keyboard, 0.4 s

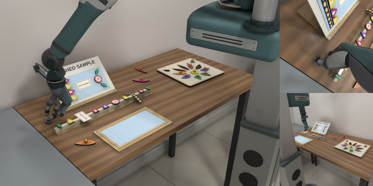R -327 646 983, -46 80 -38, 62 60 51, 0, tips 50 46 118, 21 45 120, 5 40 64. Base. Camera 671, 0 48 88, 100 0 0

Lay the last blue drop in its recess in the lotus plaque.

> a2 f11 s2 thumb 0 -1 0
